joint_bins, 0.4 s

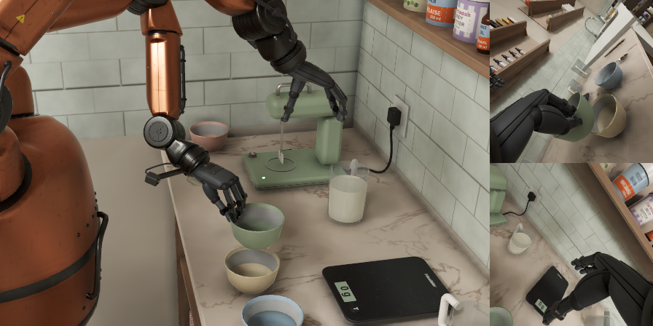R joints -41 51 -33 91 -22 15 39, 594 -13 1218, 0 0 -100, 100 0 0, 81, tips 13 -10 103, 18 89 104, 3 90 105, -11 90 102. L joints 21 70 11 118 -42 -46 -37, 450 11 1004, 31 -30 -90, -58 69 -43, 0, tips 14 -36 104, 17 -47 106, 3 -43 105, -10 -41 102. Torso joints 362. Camera 230 -1092 1698, 19 87 -46, 98 -21 1

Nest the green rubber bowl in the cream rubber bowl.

128 128 128 128 128 128 128 255 128 128 128 128 128 128 128 128 128 128 128 128 112 137 130 135 153 111 111 0 128 128 128 128 128 128 128 128 128 128 128 128 128
